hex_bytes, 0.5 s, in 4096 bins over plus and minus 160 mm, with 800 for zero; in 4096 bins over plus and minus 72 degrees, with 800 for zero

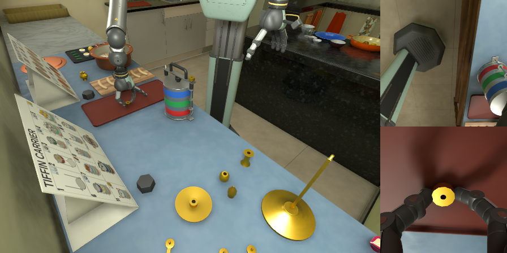R -307 575 824, -1 100 1, 67 0 75, 21, tips 0 -21 145, 23 100 131, 0 18 146, -23 100 131. L 286 275 735, 0 100 1, -82 0 -57, 126, tips 0 86 139, 23 -84 140, 0 -84 140, -23 -84 140. Base. Camera 1456, 1 67 75, 100 -2 0

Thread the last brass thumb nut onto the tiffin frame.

7F88006F57FF8007F8F4F8008337EE80078B8548007BF7F280079D84A800800800800800800000800800800800800800800800800800800800800800800
